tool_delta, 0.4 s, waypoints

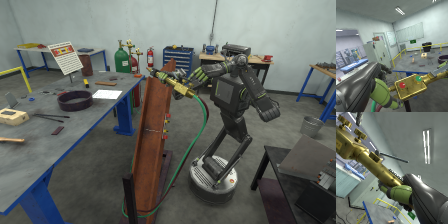R -38 401 1026, -62 55 -56, -33 -83 -45, 0, tips 68 59 104, 20 33 82, 6 28 76, -8 25 73, -19 25 74. L 156 302 841, -55 81 21, 79 42 44, 56, tips 15 1 125, 15 -95 125, 6 -43 74, -10 -40 66, -22 -39 60. Base. Camera 1703, 2 50 86, 100 -3 0

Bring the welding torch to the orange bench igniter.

R499502496502504505500t494521488i500498497m500500495r500500497l502500495 L497507534500500500499t500500500i500500500m500500499r500500500l500500500 B500500500
